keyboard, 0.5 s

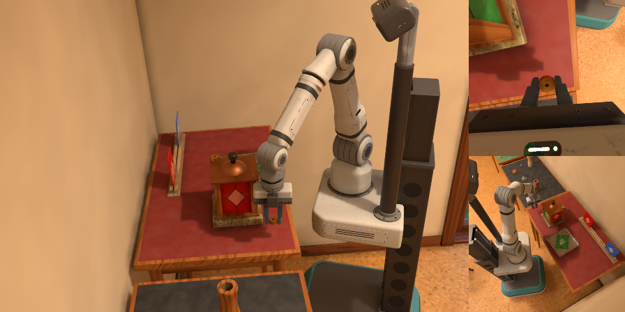R 57 927 1180, -1 100 0, 100 1 -7, 26. Base. Camera 997, -3 51 86, 100 6 0

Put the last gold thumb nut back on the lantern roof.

> a12 r110 w31 i1 q54 x6
